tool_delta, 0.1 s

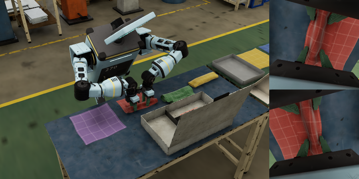R -18 1255 1447, 8 100 5, 52 0 -85, 37. L 66 1255 1499, -6 100 -4, -51 0 86, 40. Base. Camera 1272, -1 61 80, 100 1 0

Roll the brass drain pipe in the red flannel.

R500501500 L500499501500500500497
